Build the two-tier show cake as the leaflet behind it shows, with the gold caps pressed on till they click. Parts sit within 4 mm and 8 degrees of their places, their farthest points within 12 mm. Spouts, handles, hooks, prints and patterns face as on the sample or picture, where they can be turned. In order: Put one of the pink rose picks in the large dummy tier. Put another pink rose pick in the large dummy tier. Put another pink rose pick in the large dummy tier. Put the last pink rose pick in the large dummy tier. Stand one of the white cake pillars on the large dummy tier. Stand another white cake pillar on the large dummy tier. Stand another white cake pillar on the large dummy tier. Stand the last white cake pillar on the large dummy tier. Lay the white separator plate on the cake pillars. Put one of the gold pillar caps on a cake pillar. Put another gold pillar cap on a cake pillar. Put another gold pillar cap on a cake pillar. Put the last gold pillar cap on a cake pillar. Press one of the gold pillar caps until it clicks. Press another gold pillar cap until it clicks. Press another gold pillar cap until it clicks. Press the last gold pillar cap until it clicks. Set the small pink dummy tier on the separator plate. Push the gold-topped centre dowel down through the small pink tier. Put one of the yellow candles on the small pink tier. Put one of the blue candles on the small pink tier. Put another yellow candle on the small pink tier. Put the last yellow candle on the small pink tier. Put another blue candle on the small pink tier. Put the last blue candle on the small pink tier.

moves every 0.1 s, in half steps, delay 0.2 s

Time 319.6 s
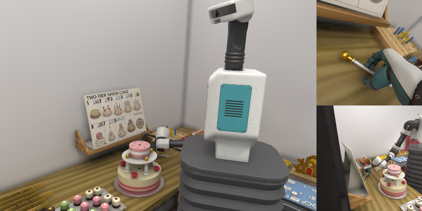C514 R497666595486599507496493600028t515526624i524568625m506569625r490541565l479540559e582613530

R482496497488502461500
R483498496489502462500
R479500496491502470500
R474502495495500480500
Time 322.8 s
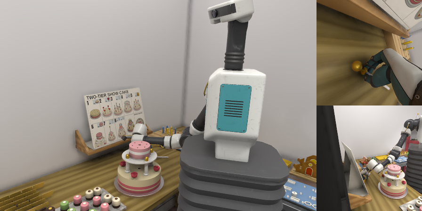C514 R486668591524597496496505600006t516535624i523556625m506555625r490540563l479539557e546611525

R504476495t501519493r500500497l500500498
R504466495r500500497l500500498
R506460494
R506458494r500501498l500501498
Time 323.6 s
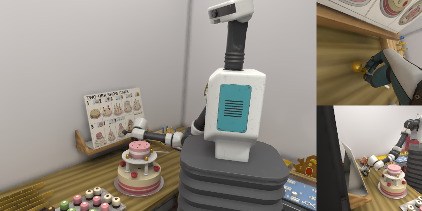C514 R486658590524597496496505600006t515534624i523555625m506555625r491541558l479540552e548611526

hold
R502484492496496500500r500501499l500501499
R502470485488492503500
R498462478479488508500
R493464474474482511500
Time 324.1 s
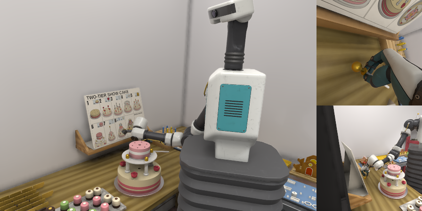C514 R486657590524597494495507600006t515534624i523555625m506555625r490542557l478542551e549611527

R487464475471478513500
R484462474469476514500
R479458478470476516500
R478452476472476515500
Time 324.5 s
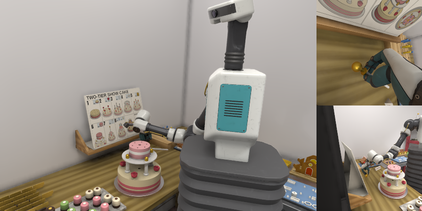C514 R484650585519596480482523596006t515534624i523555625m506555625r490542556l478542551e553609533

R475446475473474517500
R475444475473472517500
R477442474473472517500
R479438473474472516500
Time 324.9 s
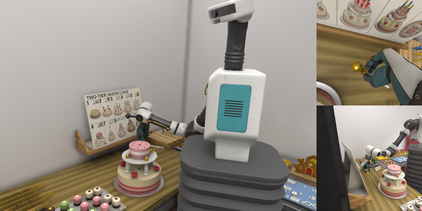C514 R480642581514593467467536587006t515534624i523555625m506555625r490542556l478542551e554606539

R479434470474472516500
R482432467474472516500
R485430464474470516500
R488428461474470516500
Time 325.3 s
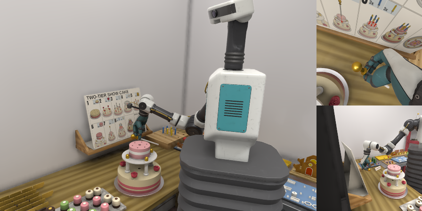C514 R476630576512588454448545572006t515534624i523555625m506555625r490542556l478542551e556600547

R489428460474470516500
R493428458474472516500
R495428454474472516500
R498430452473472514500t500519493i499494498r500501499
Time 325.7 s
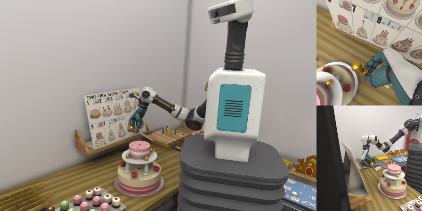C514 R473615568515580441429550550006t515534624i523555625m506555625r490542556l478542551e556592556

R504432449473470514500
R505434447472472515500
R506436445473472517500
R508438444472472515500
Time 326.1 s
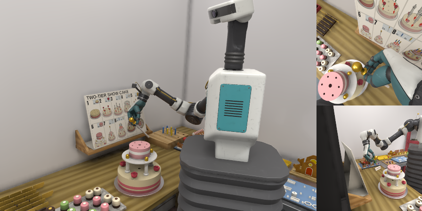C514 R473602559520570432417549527006t514534624i523555625m506555625r490543556l478542551e557586561

R509440443473472514500
R511444442473474514500
R513448441472474515500
R514452439470474516500
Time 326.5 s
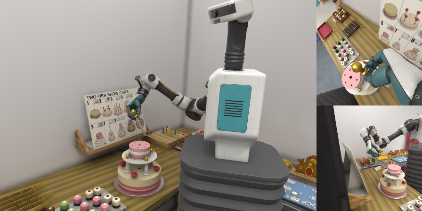C514 R474591550526561425411545505006t514534624i523555625m506555625r490543555l478542551e557583563

R515458441470476516500
R515462441470476516500
R514468439469476514500
R514472439469478514500
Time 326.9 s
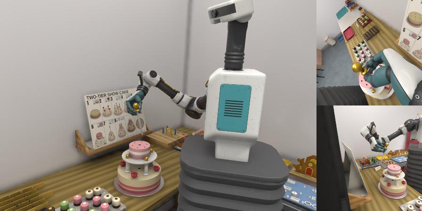C514 R476581539534549420408534482006t514534624i523555625m506555625r490543555l478542551e557581564

R513482441469480514500
R513492445471482513500
R509510454477486509500
R506524468485490507500
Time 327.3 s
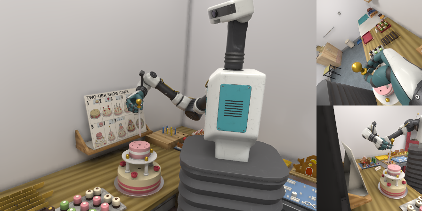C514 R479576529542536417409520463006t514534624i523555625m506555625r490543555l478542551e556583563

R504524483492496502500
hold
hold
R502500496
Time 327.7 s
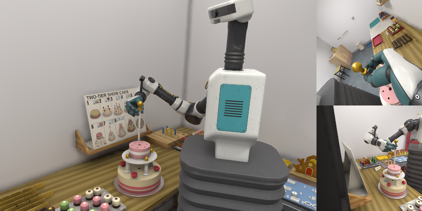C514 R481578523546528416412510455006t514534624i523555625m506555625r490543555l478542551e556588559

hold
R501506494502500499500
R504514495503500498500
R504520495502500496500
R504522495
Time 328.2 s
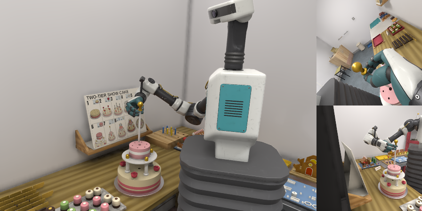C514 R481578523546528416411511455006t514534624i523555625m506555625r490543555l478542551e556588559

R502520496
R502520496
R502524496
R501534494
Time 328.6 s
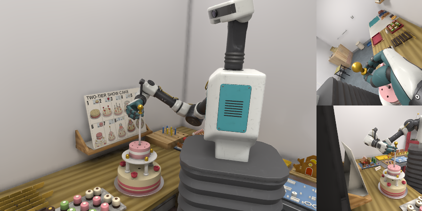C514 R481582522547528416412512455006t514534624i523555625m506555625r490543555l478542551e557590558

R502544496
R502552496
R502554496
R502554496
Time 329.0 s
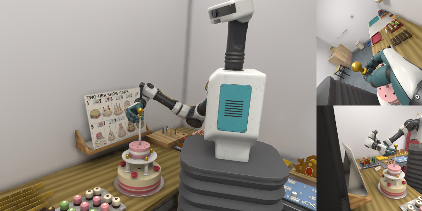C514 R481587522547528416412512455005t515534624i523554625m506555625r490543555l478542551e557592556

R502554496
R503554498
R503550498
R502544496
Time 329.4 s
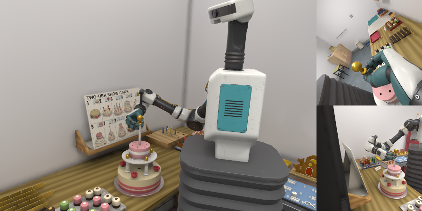C514 R481597522547528416412512455005t515534624i523554625m506555625r490543555l478542551e558596552

R504532495
hold
hold
hold
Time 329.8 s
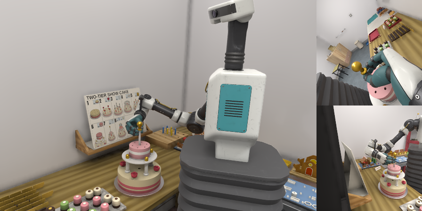C514 R481604522547528416412512455005t515535624i523554625m506555625r490543555l478542551e558598550

R503502498t500515495i499497498m500492496
Rt500505499i500499500m500497499
Rt500499500i500501500m500501500
R503500498503500501500t500497500i500503500m499503500
R502498496507496507500t500495500i500505500m499505500
R504496495511492514500t500483500i500519500m500519500r500498504l500498504
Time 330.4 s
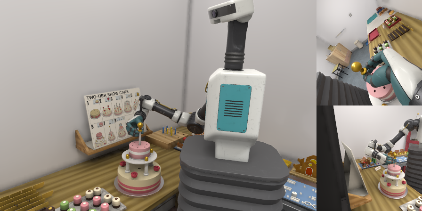C514 R481604523547528416412512455008t516533624i523555625m506556625r490543555l478542551e558598551

R502494492516486523500t500487500r500499503l500499503
R502496492520484528500t500491500i500513500m501512500r500498507l501498506
R502494492522482531500r500499504l500499503
R503492493523482533500l500500503
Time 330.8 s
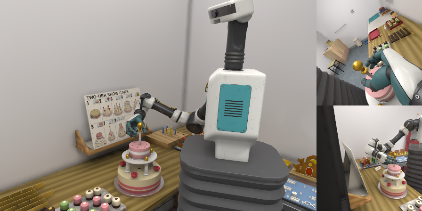C514 R481604523548539422414507450038t515519624i523572625m506574625r490541559l478541554e557598551

R503490493523480533500r500500502l500500502
R505488492523480533500t500501500r500500502
R506488491522482531500
R506486491522482531500r500500502l501500501
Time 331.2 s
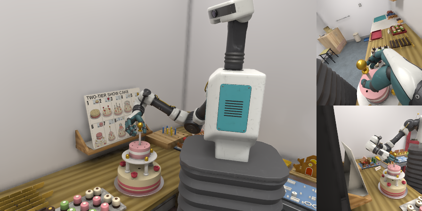C514 R481603522546562436421495439041t515519624i524574625m506575625r490540563l478540558e554598550

R506486491522482531500r500500502
R506484491523482533500l500500501
R508484490523482533500l500499501
R508486490522480531500
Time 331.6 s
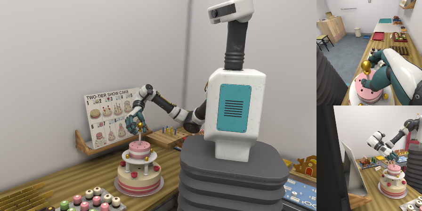C514 R482601522539577449429489430040t515519624i524574625m506575625r490540565l479540559e553597550

R508486490522480531500
R508488490522482531500
R509490492523482533500
R509492492522482531500
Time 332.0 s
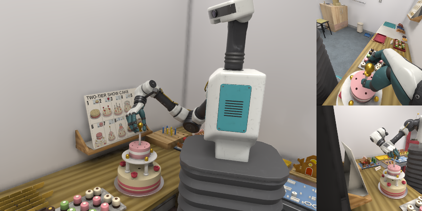C514 R483599522526590465441486420040t515519624i524574625m506575625r490540566l479539560e553597550

R508494490522480531500
R507496489522480531500
R505498490522482531500
R505500490522482531500
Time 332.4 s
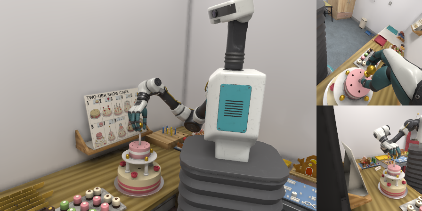C514 R484597522507598482456487411040t515519624i524574625m506575625r490540566l479539560e555596551

R506502491522482531500
R505502490522480531500
R505502490520484528500
R503502489515486521500
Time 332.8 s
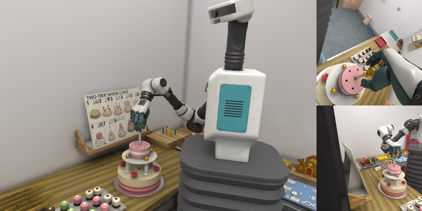C514 R484597521490599494467491406040t515519624i524574625m506575625r490540566l479539560e557597552

R502502492510492513500
hold
hold
hold
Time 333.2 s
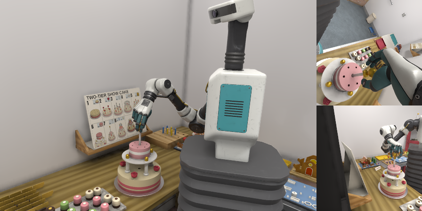C514 R484597521477597501475496403040t515519624i524574625m506575625r490540566l479539560e560597552

hold
hold
R498504492
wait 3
R498502492t500505500i500496500m500495500
